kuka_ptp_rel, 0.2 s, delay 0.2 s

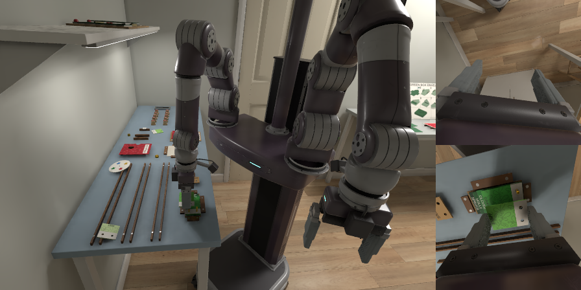R joints -25 31 21 123 -1 4 61, 324 -68 62, 1 0 -100, 57 82 1, 70. L joints 41 -5 29 117 0 38 -8, 272 373 220, 0 0 -100, -54 84 0, 94. Torso joints 721. Base. Camera 649 416 586, -60 -64 -48, -75 66 6

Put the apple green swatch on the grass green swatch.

R: PTP_REL {A1 -0.97, A2 0.16, A3 0.56, A4 0.22, A5 0.22, A6 -0.94, A7 0.74}
R: GRIP(64.0)
